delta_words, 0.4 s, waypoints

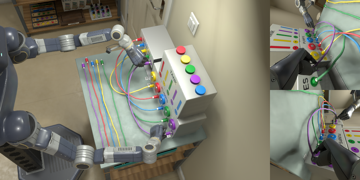R 232 1288 471, 68 70 21, -29 0 96, 0, tips 13 37 125, 16 56 127, 7 45 64, -10 43 57, -22 42 52. L 111 1186 853, 52 82 23, -40 -1 92, 0, tips 9 -41 124, 17 -56 127, 7 -45 64, -10 -42 57, -22 -41 52. Base. Camera 2194, 5 87 50, 100 -6 0

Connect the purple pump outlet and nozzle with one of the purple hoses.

R right 8 up 2 away 2 tipaway 0t503513496i502486495m500500500r501500500l500500500 L right 10 away 2 tipaway 0 open 1t507489496i501514495m500500500r499500499l500500500 B500500500
